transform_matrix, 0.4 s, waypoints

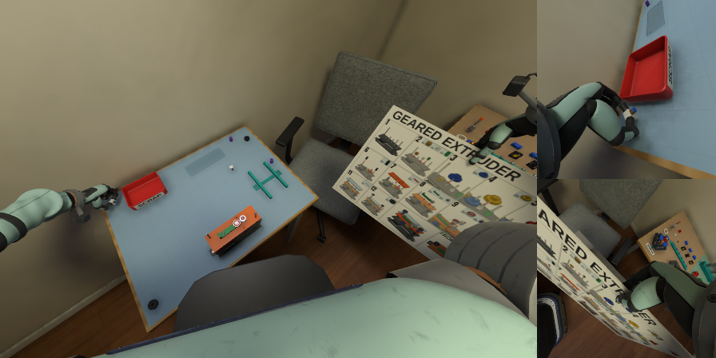R 253 -518 342, -29 41 -87, 50 -71 -50, 0, tips 13 33 103, 18 42 104, 4 43 104. L 506 447 35, 1 0 -100, -92 40 -1, 4, tips 14 -26 90, 15 -49 92, 5 -37 56. Base. Head -13 54. Camera 97 -16 678, 51 -13 -85, -22 -98 1
right matrix: 0.817 0.500 -0.288 0.253 0.577 -0.706 0.410 -0.518 0.001 -0.501 -0.865 0.342; gripper: 0.000; thumb: 0.013 0.033 0.103; index: 0.018 0.042 0.104; middle: 0.004 0.043 0.104
left matrix: -0.403 -0.915 0.010 0.506 -0.915 0.403 0.003 0.447 -0.007 -0.008 -1.000 0.035; gripper: 0.004; thumb: 0.014 -0.026 0.090; index: 0.015 -0.049 0.092; middle: 0.005 -0.037 0.056
base: 0.000 0.000 0.000
head: -0.221 0.950

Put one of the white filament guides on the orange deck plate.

right matrix: 0.817 0.499 -0.289 0.253 0.577 -0.705 0.412 -0.518 0.002 -0.503 -0.864 0.343; thumb: 0.018 0.069 0.079; index: 0.015 0.022 0.092; middle: 0.004 0.029 0.095
left matrix: -0.623 -0.782 0.015 0.461 -0.782 0.623 0.006 0.375 -0.014 -0.008 -1.000 0.069; gripper: 0.000; thumb: 0.015 -0.032 0.088; index: 0.016 -0.043 0.089; middle: 0.005 -0.037 0.054
head: -0.222 0.948
